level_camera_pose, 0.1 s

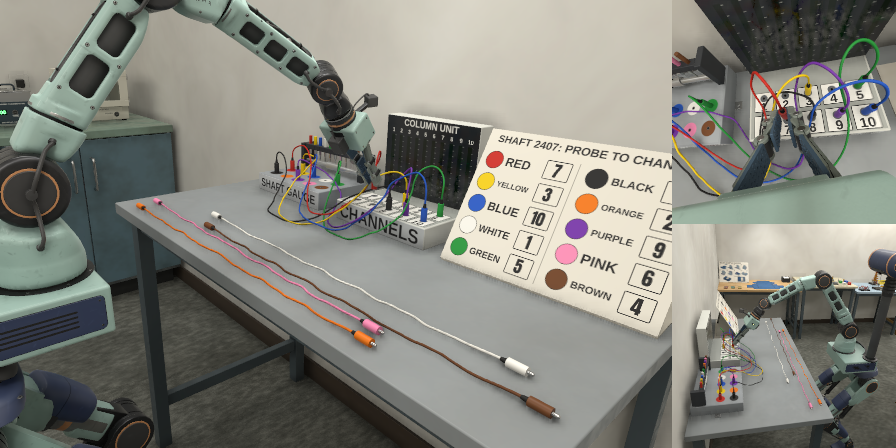R 90 279 1157, 41 78 48, 76 0 -65, 13. Base. Camera 402, 1 33 95, 100 -3 0
R523570539541578548576500435013 B500500500

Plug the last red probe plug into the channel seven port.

R523575539541577548576500435000
